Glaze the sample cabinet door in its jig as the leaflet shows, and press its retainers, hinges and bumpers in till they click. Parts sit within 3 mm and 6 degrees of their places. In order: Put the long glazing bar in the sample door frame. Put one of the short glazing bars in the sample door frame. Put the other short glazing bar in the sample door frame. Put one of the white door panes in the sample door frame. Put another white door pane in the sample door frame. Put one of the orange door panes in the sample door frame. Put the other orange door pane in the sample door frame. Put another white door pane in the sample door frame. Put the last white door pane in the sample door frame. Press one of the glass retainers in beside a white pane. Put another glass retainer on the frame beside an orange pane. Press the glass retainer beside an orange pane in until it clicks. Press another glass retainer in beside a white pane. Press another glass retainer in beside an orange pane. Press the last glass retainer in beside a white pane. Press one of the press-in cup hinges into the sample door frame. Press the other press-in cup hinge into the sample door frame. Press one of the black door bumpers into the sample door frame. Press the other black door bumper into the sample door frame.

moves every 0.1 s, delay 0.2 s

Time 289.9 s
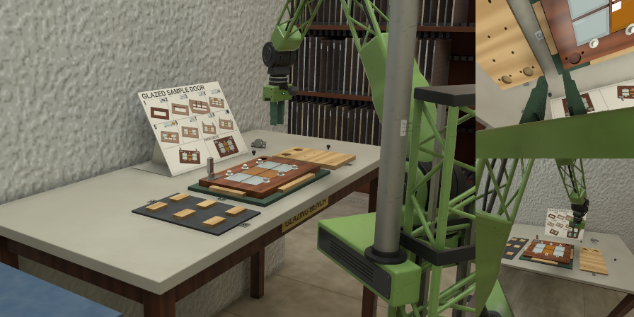C514 R533592724499600499437499423028e572448651

R495505529499483506500
R495507528499483507500
R496506526498483507500
R496507525498483507500
R496507524499483507500
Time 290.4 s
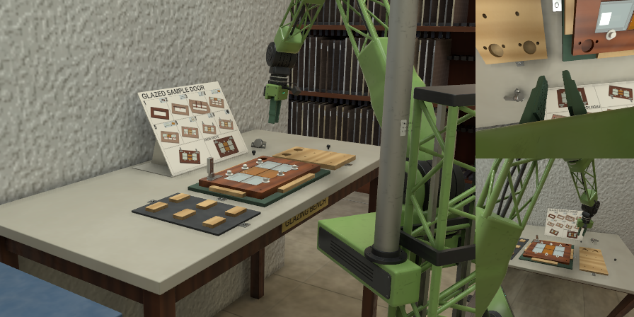C514 R531594740488599495464491407028e573455663

R496507524499483507500
R496507524499483506500
R496508523499483506500
R497507522499483507500
R497507522499483507500
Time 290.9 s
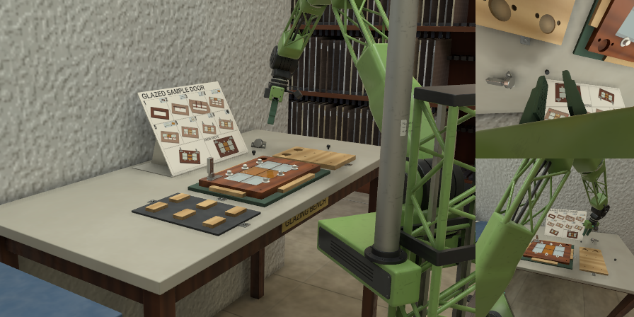C514 R529597753480597486497485401028e574465677

R497508522499483507500
R497508522499482507500
R497508522498483506500
R497508522498483506500
R497508522499483507500
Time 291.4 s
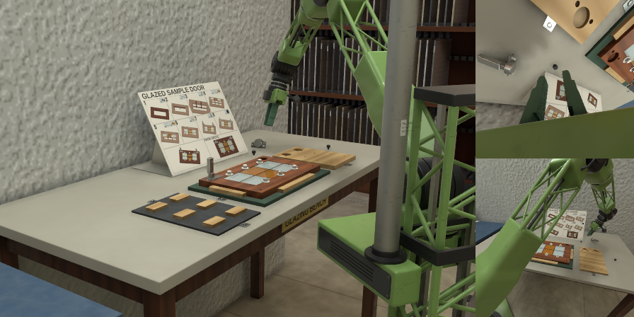C514 R527601765474593476531485406028e574477690

R498509522499483507500
R497509522499483506500
R497510523498483506500
R498510523498483507500
R499511525499483507500
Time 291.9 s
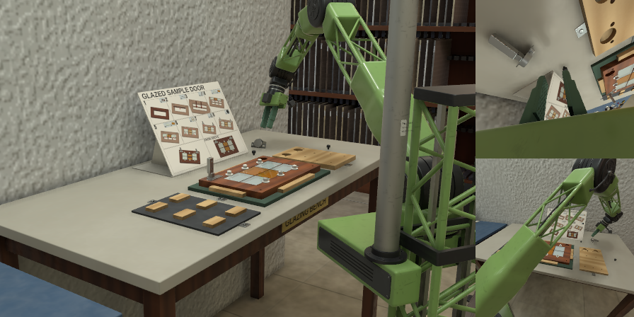C514 R525606778473590465561488422028e573492703

R498511525499483507500
R498512525498483506500
R498512523498486505500
R498510519499489505500
R499508514500491504500
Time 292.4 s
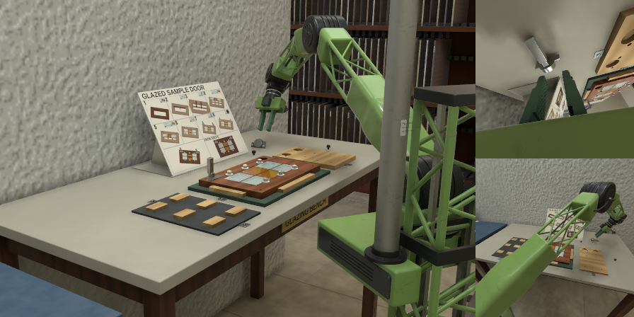C514 R524611791476585453584495446028e570515717

R499507509500494502500
R499505505500497501500
R500503503500498501500
hold
R500501500
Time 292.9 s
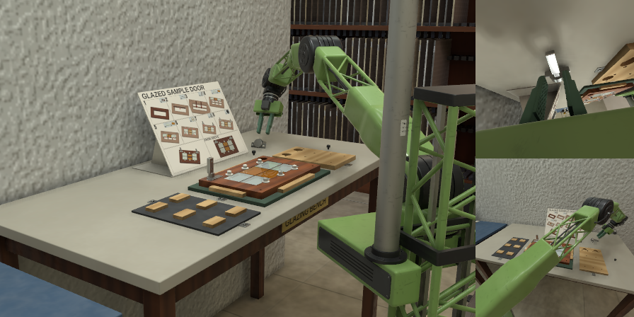C514 R524615798478583449591499460028e569529724

hold
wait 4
R500500499
hold
hold
hold
